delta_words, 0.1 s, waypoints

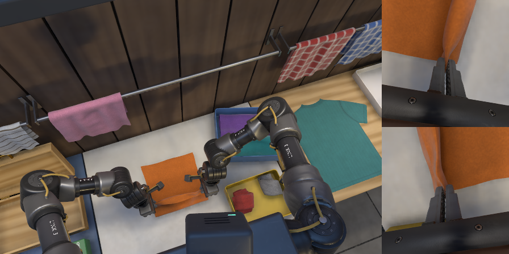R 57 1198 258, -16 98 -12, -31 7 95, 4. L -148 1197 196, 23 97 0, 31 -7 -95, 4. Camera 1284, 0 91 42, 100 0 0

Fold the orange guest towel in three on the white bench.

R left 5 down 16 away 16 tipnear 5 tipright 2 close 4 L left 5 down 15 away 15 tipnear 5 tipright 2 close 1
